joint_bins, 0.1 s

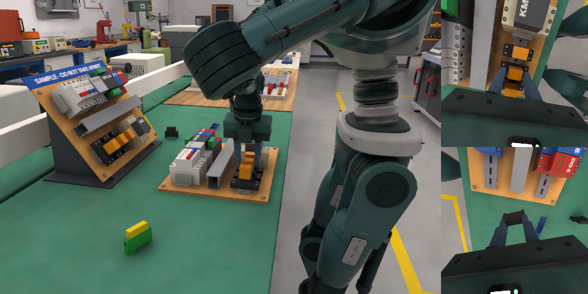R joints 88 51 -113 122 75 -70 -39, 353 -198 135, 0 -1 -100, 92 39 -1, 31. L joints 65 42 -107 127 54 -64 2, 276 88 75, 0 -21 -98, -100 1 0, 37. Torso joints 492. Base. Camera 171 865 420, 21 -91 -37, -98 -22 0

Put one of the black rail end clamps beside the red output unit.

122 111 132 109 129 130 146 51 136 132 129 133 134 126 131 118 129 128 128 128
